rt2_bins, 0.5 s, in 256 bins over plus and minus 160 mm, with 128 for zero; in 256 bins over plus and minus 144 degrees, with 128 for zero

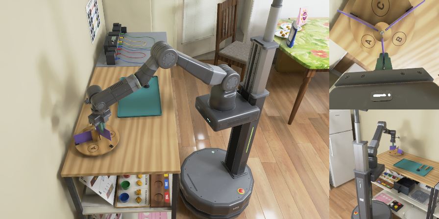R 759 -22 131, 0 1 -100, -83 -55 0, 2. Base. Camera 834 1045 1089, -29 -72 -63, -93 37 0

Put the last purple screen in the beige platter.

0 128 128 96 128 128 128 255 128 128 128
